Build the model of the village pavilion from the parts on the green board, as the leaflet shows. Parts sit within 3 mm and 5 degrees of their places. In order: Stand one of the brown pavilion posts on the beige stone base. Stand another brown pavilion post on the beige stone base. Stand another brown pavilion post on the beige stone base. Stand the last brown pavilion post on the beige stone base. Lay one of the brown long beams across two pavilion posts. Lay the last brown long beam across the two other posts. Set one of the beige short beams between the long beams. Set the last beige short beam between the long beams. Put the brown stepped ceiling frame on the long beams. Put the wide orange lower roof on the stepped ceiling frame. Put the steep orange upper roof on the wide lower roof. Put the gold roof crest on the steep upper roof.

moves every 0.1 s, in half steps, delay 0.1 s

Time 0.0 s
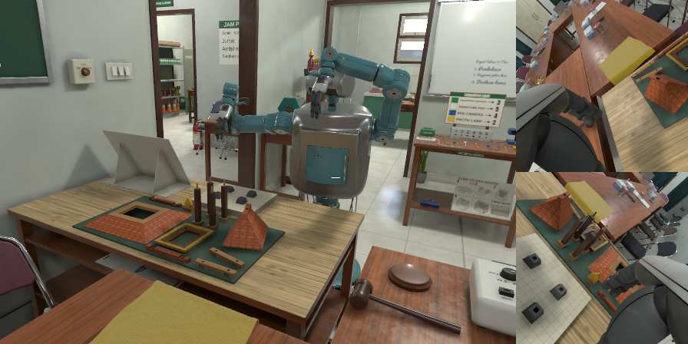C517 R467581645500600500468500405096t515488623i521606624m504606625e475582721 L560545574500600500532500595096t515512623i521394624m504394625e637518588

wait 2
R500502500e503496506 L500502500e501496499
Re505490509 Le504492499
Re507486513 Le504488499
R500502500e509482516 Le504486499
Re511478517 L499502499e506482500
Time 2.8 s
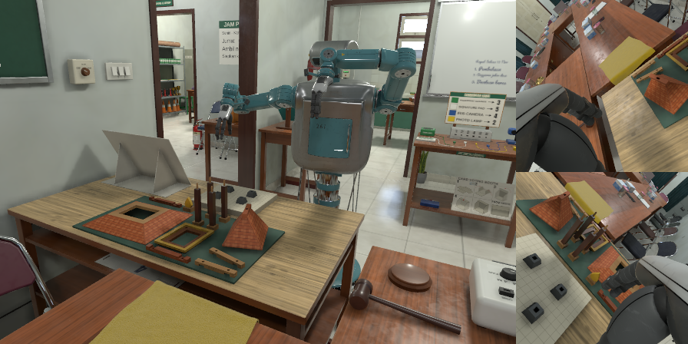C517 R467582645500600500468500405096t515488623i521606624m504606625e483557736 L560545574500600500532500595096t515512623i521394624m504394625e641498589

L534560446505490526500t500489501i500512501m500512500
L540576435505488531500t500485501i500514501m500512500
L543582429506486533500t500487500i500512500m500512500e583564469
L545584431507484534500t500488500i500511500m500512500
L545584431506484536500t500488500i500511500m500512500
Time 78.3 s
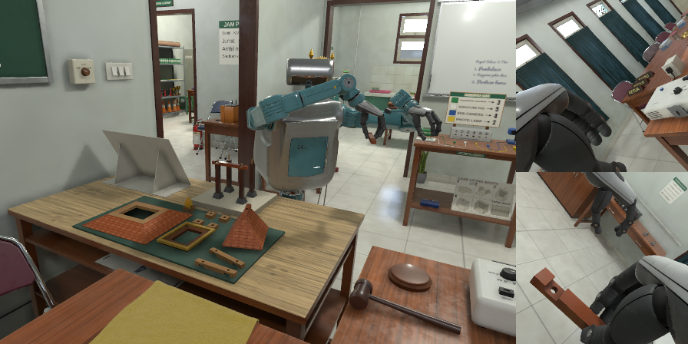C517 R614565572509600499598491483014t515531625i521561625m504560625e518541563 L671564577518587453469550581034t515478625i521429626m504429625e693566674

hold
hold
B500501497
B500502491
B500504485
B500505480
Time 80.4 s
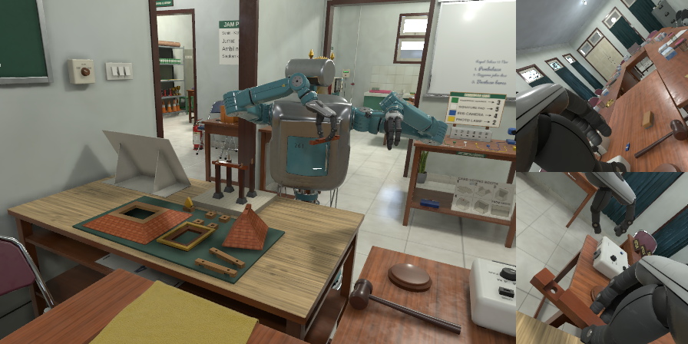C517 R564565559507600494571491430014t515531625i521561625m504560625e480541606 L614564530488587452521550584034t515478625i521429626m504429625e687566597

B500521418
B501521418
B501521417
B500521416
B500521417
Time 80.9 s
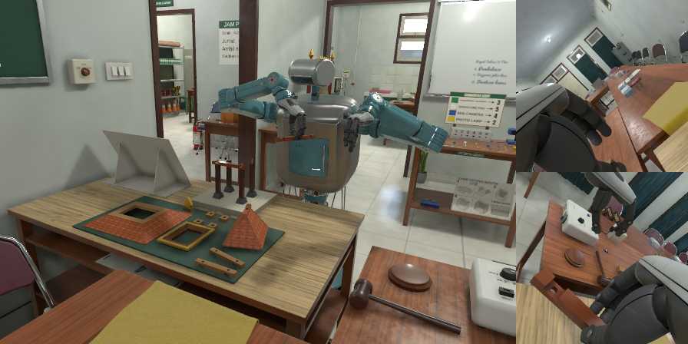C517 R537565564504600492545491411014t515531625i521561625m504560625e472541635 L575564521473587458546550573034t515478625i521429626m504429625e666566562

B500521418
B501521419
B501520420
B500520422
B500519425
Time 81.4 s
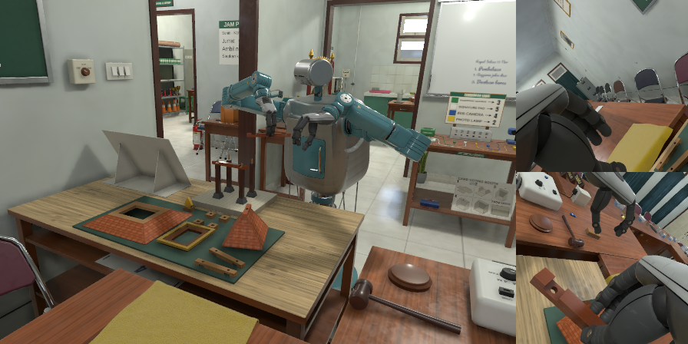C517 R514565578502600491514491401014t515531625i521561625m504560625e474541666 L536564525461587469567550555034t515478625i521429626m504429625e635566535

B500518428
B500518431
B500517434
B500516438
B500515442
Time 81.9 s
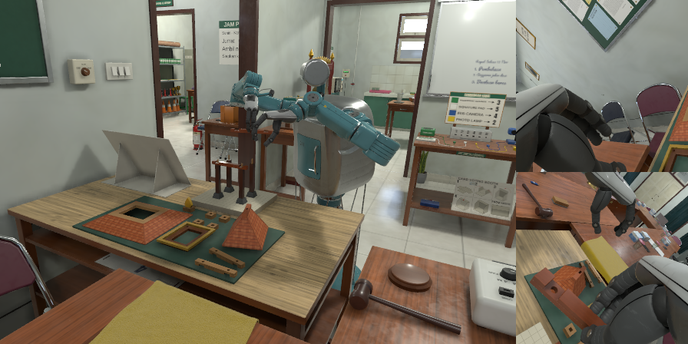C517 R498565595499600491487491401014t515531625i521561625m504560625e484541691 L504564538454587480580550534034t515478625i521429626m504429625e602566521

B500514446
B500512451
B500511456
B500510461
B500509466
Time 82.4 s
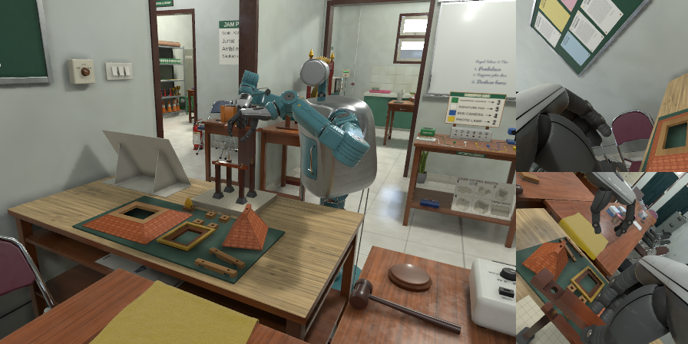C517 R489565610497600491467491406014t515531625i521561625m504560625e495541707 L484564553451587490585550518034t515478625i521429626m504429625e577566517

B500507472
B500505477
B500504483
B500503489
hold
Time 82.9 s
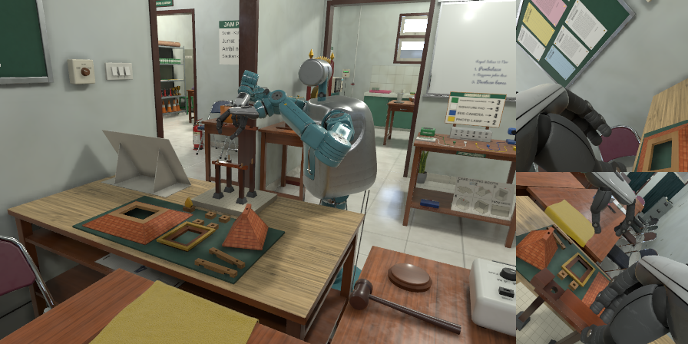C517 R486565619496600492458491410014t515531625i521561625m504560625e501541714 L475564562450587495586550509034t515478625i521429626m504429625e563566516

hold
hold
hold
R503518492501500499500
R508538485504500499500
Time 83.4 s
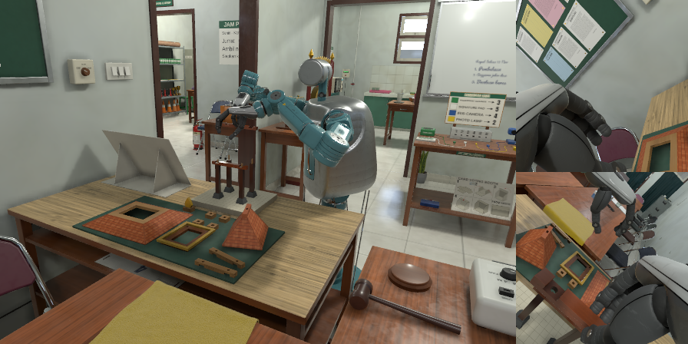C517 R486565619496600492457491410014t515531625i521561625m504560625e502541714 L474564563450587495586550508034t515478625i521429626m504429625e562566516

R506564486504500499500
R505584490503500497500
R503596494
R500592497e494544505
R500572500
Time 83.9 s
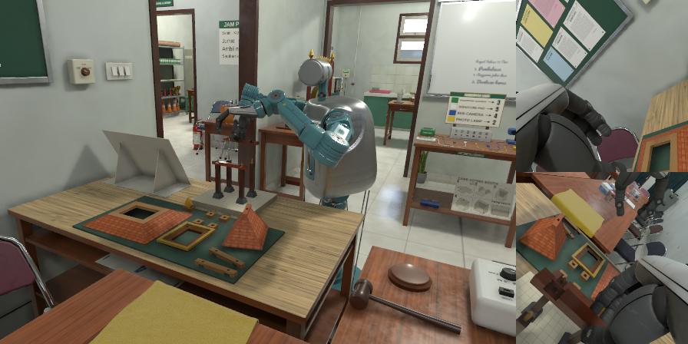C517 R487583616498600495457494410014t515531625i521561625m504560625e500550713 L474564563450587495586550508034t515478625i521429626m504429625e562566516

R501550501
R501526501
hold
hold
hold
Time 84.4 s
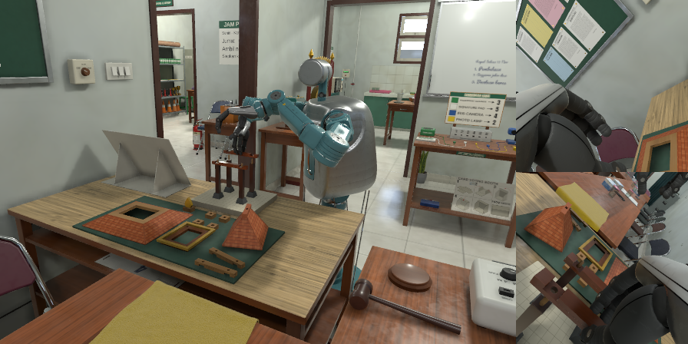C517 R487594617498600494457494410014t515531625i521561625m504560625e500556714 L474564563450587495586550508034t515478625i521429626m504429625e562566516

R497500500
R497502500499502501500
R500506500
R500508500
R500512500
R500512500
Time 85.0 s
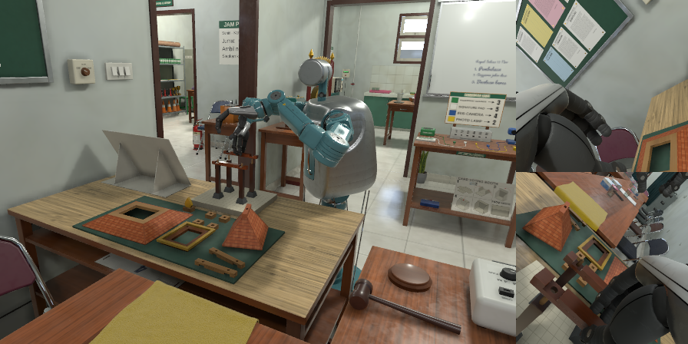C517 R487595617497600494456493410014t515531625i521561625m504560625e500557714 L474564563450587495586550508034t515478625i521429626m504429625e562566516

R500508500
hold
hold
hold
R500506500
R500512500500498497500
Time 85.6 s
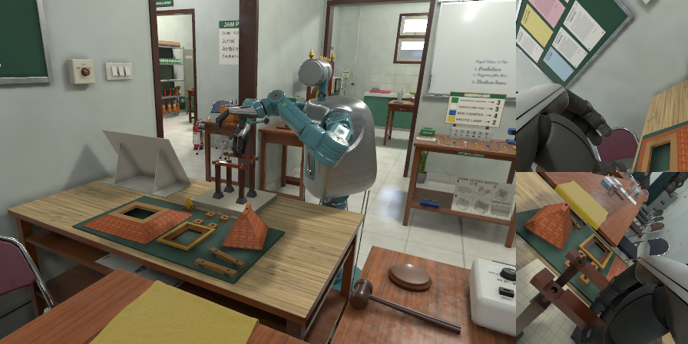C517 R487597616497600494456493410014t515531625i521561625m504560625e499558714 L474564563450587495586550508034t515478625i521429626m504429625e562566516

R500514500
R500514500500500500500
R501514501
R500514500
R500508500
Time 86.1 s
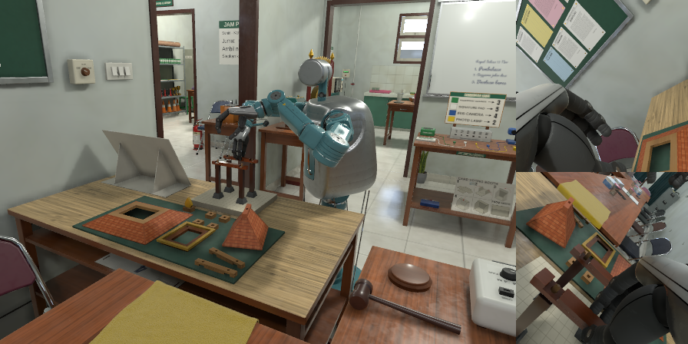C517 R487601617498600494457494410014t515531625i521561625m504560625e499560714 L474564563450587495586550508034t515478625i521429626m504429625e562566516

hold
hold
R500500500t499504499i500499499m500498499
Rt500501500i500499500m500499500
Rt500499500i500501500m500501500
Rt500498500i500502500m500502500
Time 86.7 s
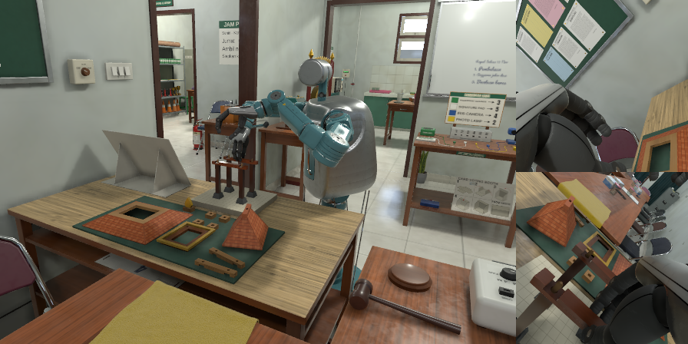C517 R487602617498600494457494410015t515531625i521561625m504560625e499560714 L474564563450587495586550508034t515478625i521429626m504429625e562566516

Rt500498500i500503500m500503500
Rt500497500i500503500m500503500
Rt500494499i500506500m500506500
Rt500496499i500504500
hold
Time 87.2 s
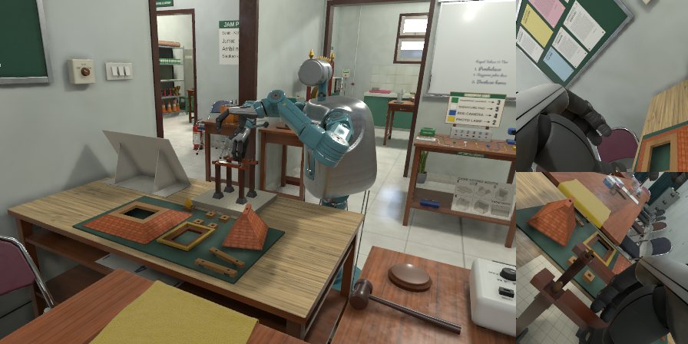C517 R487602617498600494457494410023t515527625i521565625m504564625e499560714 L474564563450587495586550508034t515478625i521429626m504429625e562566516

hold
R500490500i500501500m500501500 L495506491501498499500t500497500i500502500m500501500
R500470500 L485514473504492496500t500495499i500503499
R500452500 L475526450507486493500t500497500i500501500
R500442503e503460503 L464538430509482492500t500496499i500502499m500502499
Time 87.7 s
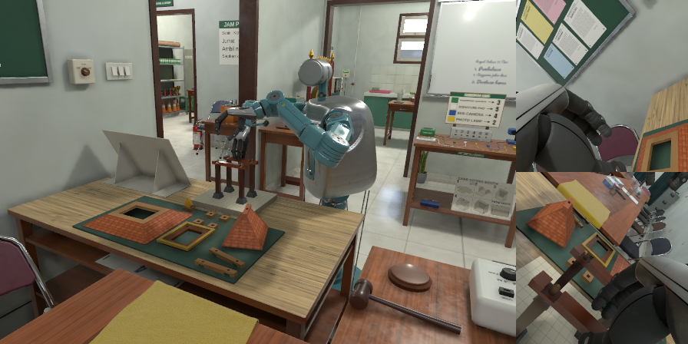C517 R487599617498600494457494410029t515525624i521568625m504568625e499559714 L473565560452587495587549511031t515476624i521430625m504430625e563566516

R498458527500508500500e505468523 L462546418509478489500t500501500i500500501m500501500
R494492563501522499500 L463550414510478488500
R492524590501530499500 L467554416510478488500
R490538597501532499500 L474558417509478489500
R491544596503532497500 L483562417507478487500
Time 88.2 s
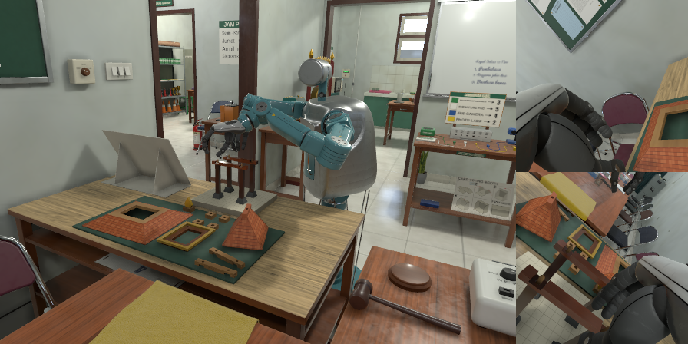C517 R486593628498600494445494417029t515525624i521569625m504569625e501555724 L464578539462592496587537532029t515474624i521431626m504431625e565569516

R491546593503532497500 L490566416507478487500
R491548593503532497500e530518570 L495568419507478487500
R493550592503532497500e535518569 L504570422506478486500
R491548593501532499500e539520565 L511572424505480487500
R491548593501532499500 L515574425503480486500
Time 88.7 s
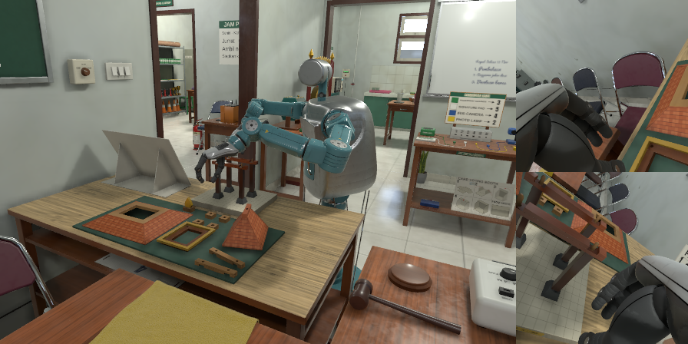C517 R483605654498600496423496437029t515525624i521569625m504569625e509561744 L463596517474597497583524551029t515475624i521431626m504431625e566572516

R491548593503532497500 L522574427503480486500
R491548593503532497500 L526574431503480486500
R491548593503532500500 L533574433503482486500
R491548593503530500500 L536574436505482485500
R491548593503530497500e551510543 L539574436505482485500
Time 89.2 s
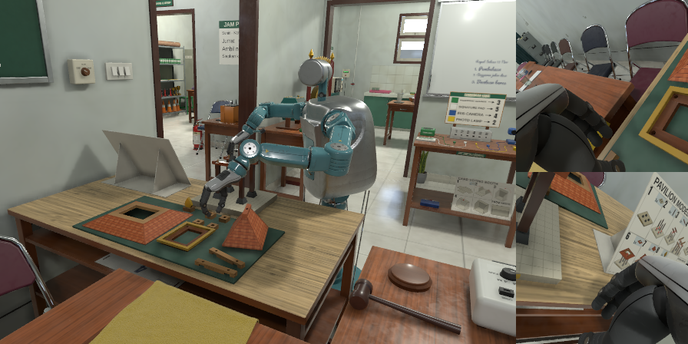C517 R480618679498600498407498463029t515525624i521569625m504569625e521567761 L470616498487599498574511566029t515475624i521431626m504431625e568574516

R491548593503532497500e548506537 L540576440503482486500
R493542583501528499500e544502532 L536570450502486487500
R495534565501522499500 L524558467500490492500
R494522541501514499500 L513540482e496504501
R497508517 L504518493499498499500
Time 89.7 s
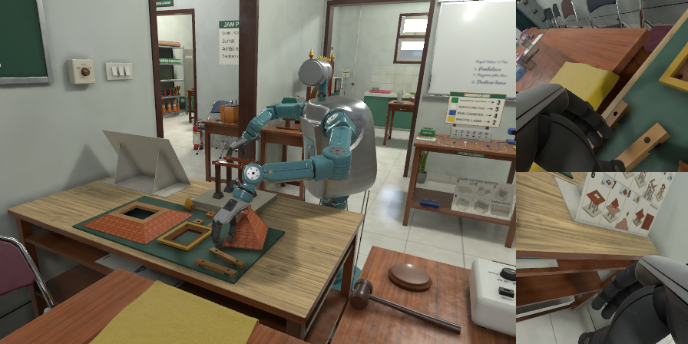C517 R478630701500600500401500487029t515525624i521569625m504569625e533569770 L480635484499600500565500576029t515475624i521431626m504431625e568578517

R501500504501502501500
hold
R500500500500500500500
R499500499
hold
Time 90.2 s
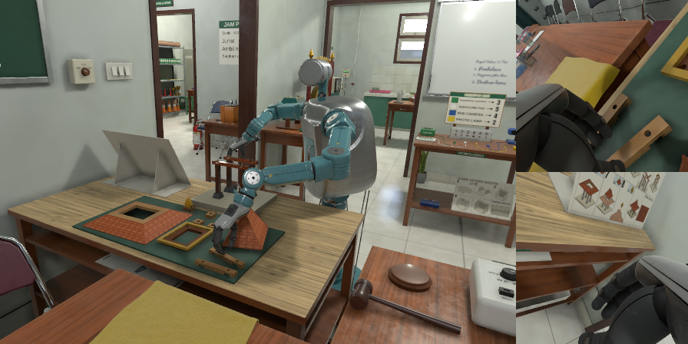C517 R478631704500600500400500490029t515525624i521569625m504569625e534569771 L481637483500600500565500576029t515475624i521431626m504431625e568578517

L500498500
hold
hold
hold
L500510500t500499500i500503499
L500520500t500496500i500505499m500502500
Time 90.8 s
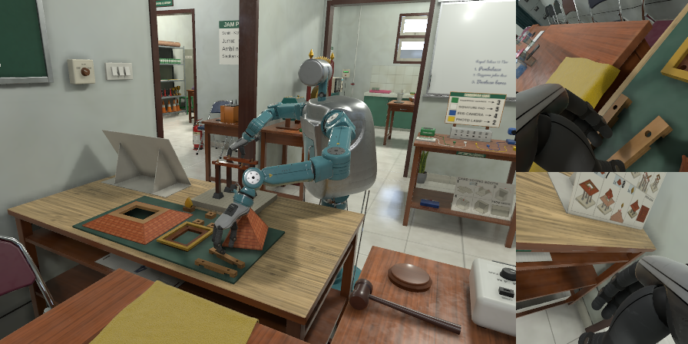C517 R478631704500600500400500490029t515525624i521569625m504569625e534569771 L481637483500600500565500576029t515475624i521431626m504431625e568578517

L500526500t500499500i500502499m501500500
L500528500503500500500t500496499i500503499m500502499
L503528500t500501500i500498500m500501500
L501524501
L500514500
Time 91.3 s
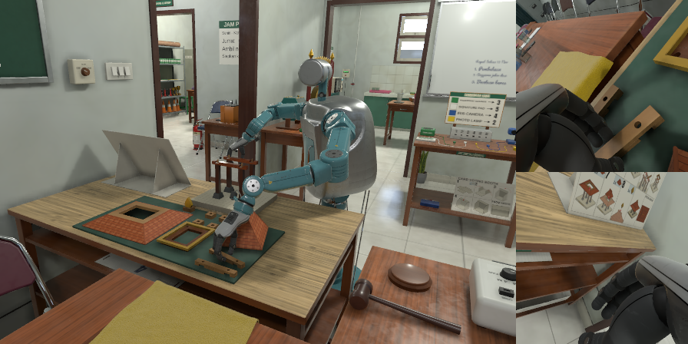C517 R478631704500600500400500490029t515525624i521569625m504569625e534569771 L481644483500600501565499576023t515472624i521434625m504432625e567580517

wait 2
Lt500499500i500501500m500502500
Lt500497500i500503500m500504500
hold
Lt500497500i500503500m500504500
Lt500497500i500504500m500505500
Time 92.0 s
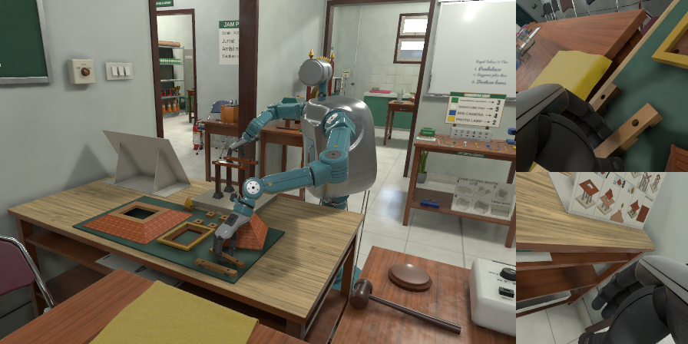C517 R478631704500600500400500490029t515525624i521569625m504569625e534569771 L481645483500600501565499576020t515471624i521435625m504436625e567581518

hold
Lt500497500i500504500m500505500
Lt500502500i500504500m500499500
Lt499500500i501500500m500501500
Lt500496499i500501499m500501499
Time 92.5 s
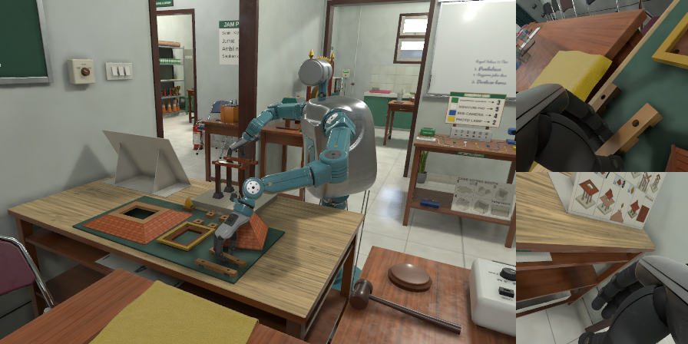C517 R478631704500600500400500490029t515525624i521569625m504569625e534569771 L481645483500600501565500576015t516470624i521439625m504440626e567581518

L500500500t500493498i500501499m500502499
L500490500t500494499
L499478499i500502500
L499470499
L500470500
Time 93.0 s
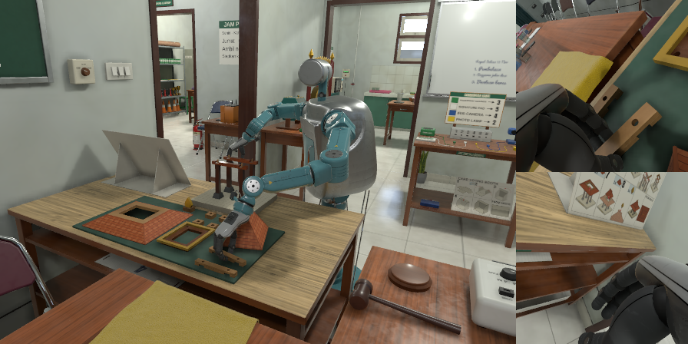C517 R478631704500600500400500490029t515525624i521569625m504569625e534569771 L481643483500600501565499576015t516469624i521439625m504440625e567580517

L500482500i500503499m500503499
hold
hold
L488488517500508500500
L475472537500518500500
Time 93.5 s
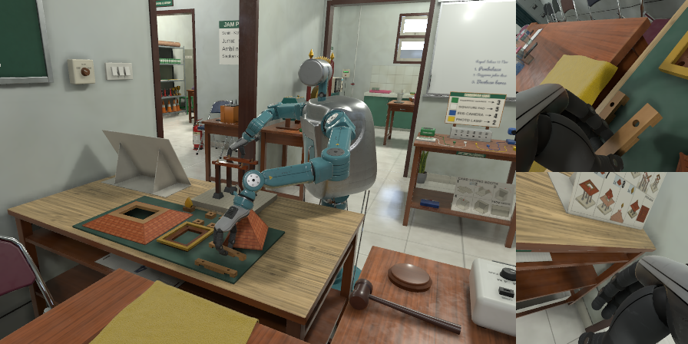C517 R478631704500600500400500490029t515525624i521569625m504569625e534569771 L481639483500600501565499576014t515469624i521439625m504440625e567578517

L460458560500526500500
L451450573500532500500
L447444580500536500500
L449444583501538499500
L455442583503538500500
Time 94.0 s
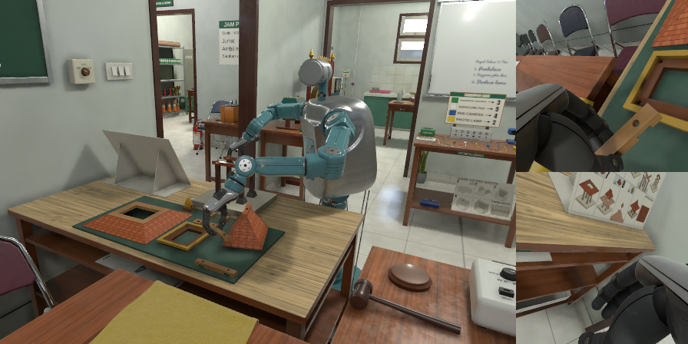C517 R478631704500600500400500490029t515525624i521569625m504569625e534569771 L470628499500600500581500558014t515469624i521439625m504440625e563578518

L462442588501538501500e470488509
L472444590500538500500e474486508
L480444593501538499500
L491446596501536499500
L503446596501534501500
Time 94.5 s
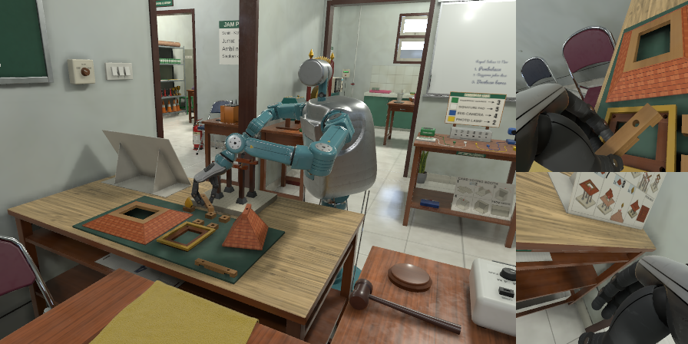C517 R478631704500600500400500490029t515525624i521569625m504569625e534569771 L460612523501600501597499526014t515469624i521439625m504440625e555575521

L515450598503534500500
L525452597501532499500
L535456593501530499500
L542458592501528499500
L550460591501526499500e500486497
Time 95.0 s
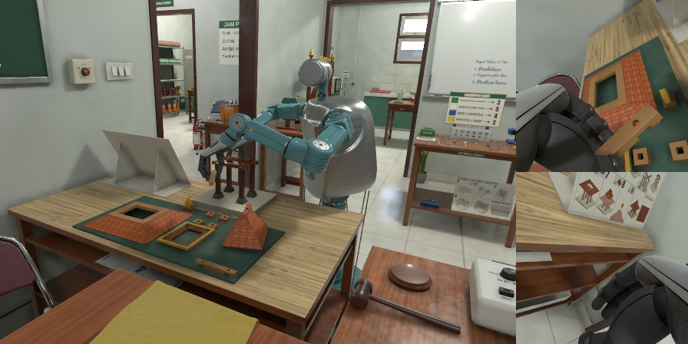C517 R478631704500600500400500490029t515525624i521569625m504569625e534569771 L465599549501600501600499496014t515469624i521439625m504440625e552573521

L554462589503524500500
L555462588501524499500
L554462589501524499500
L554464589501526499500t501495499m501501500
L555466591501526499500
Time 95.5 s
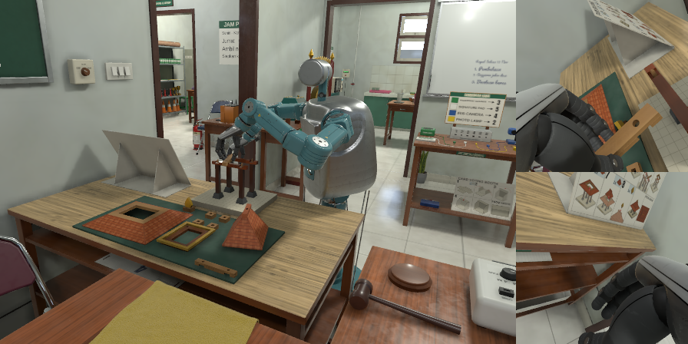C517 R478631704500600500400500490029t515525624i521569625m504569625e534569771 L478589573501600501596499472014t515469624i521439625m504440625e550570522

L557472592501526499500
L554484589501524499500
L544520574501520499500
L534552553501516499500
L519562529
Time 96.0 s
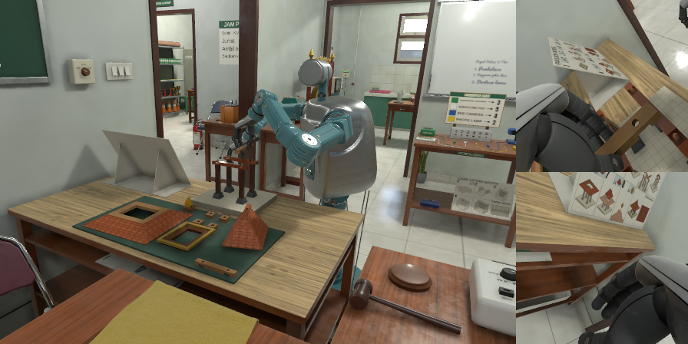C517 R478631704500600500400500490029t515525624i521569625m504569625e534569771 L492585597502600501588499452015t516469624i521439625m505439626e542570527

L507552510
L500530500
hold
hold
L500500500
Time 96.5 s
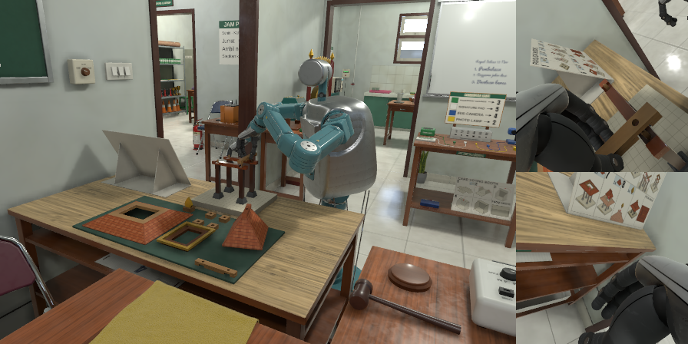C517 R478631704500600500400500490029t515525624i521569625m504569625e534569771 L494595601502600502586499449015t516469624i521439625m505439626e544575527

L500502500
L499508499498502504500
L500514497496502507500
L500514497e507498496
L500510500
L500510500
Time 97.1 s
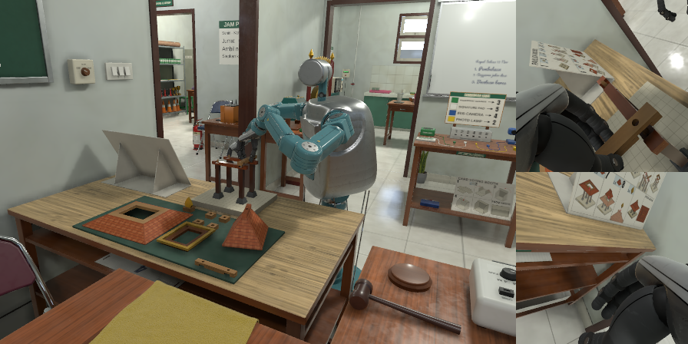C517 R478631704500600500400500490029t515525624i521569625m504569625e534569771 L494598600499600499585500448015t516469624i521439625m505439626e545576527

L500514500
hold
hold
hold
L500504500t501492498i499505499m500504499
L500508500t501488496i499507498m500505498
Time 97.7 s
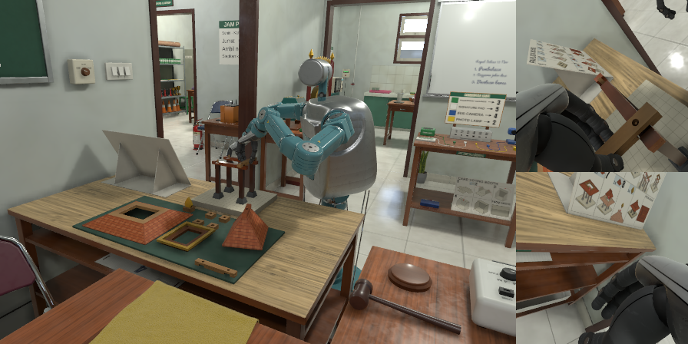C517 R478631704500600500400500490029t515525624i521569625m504569625e534569771 L494600600499600500585500448015t516469624i521439625m505439626e546577526

L500510500t501487496
L500510500t501487496i500508497m500506498
L500510500
L500510500
hold
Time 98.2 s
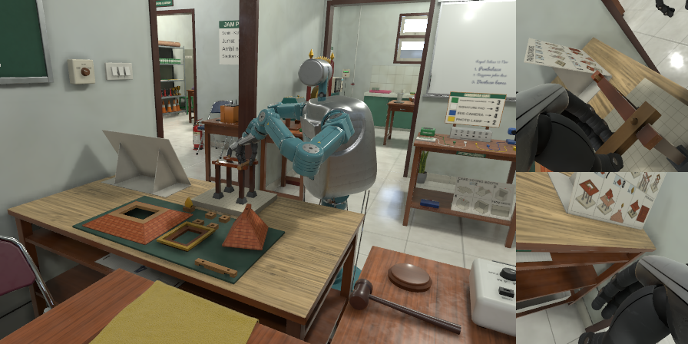C517 R478631704500600500400500490029t515525624i521569625m504569625e534569771 L494602600499600500585500448013t516468624i521440625m504440626e546578526

hold
Lt501490497i499506498m500504498
Lt500497499i500502499m500501499
Lt500501500i500499500m500499500
Lt500501500i500498500m500498500
Lt500502500i500498500m500498500
L500502500t500502500i500498500m500497500
Lt500505500i500495500m500494500
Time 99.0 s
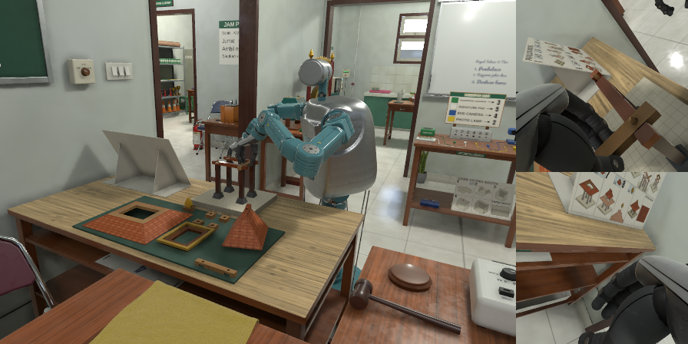C517 R478631704500600500400500490029t515525624i521569625m504569625e534569771 L494603600499600499585500448017t516471624i521438625m504438625e547578526

Lm500493500
Lt499503500m500495500
Li500498500
L500496500i500498501m500499500
L500478500
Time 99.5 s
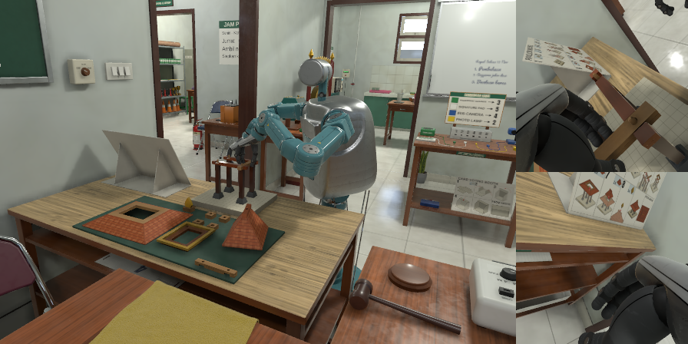C517 R478631704500600500400500490029t515525624i521569625m504569625e534569771 L494603600499600500585500448028t515475624i521433625m504432625e547578526

L500460500
L499446496499498499500
L495444486499494499500
L482466454499486501500
L467494421500476503500
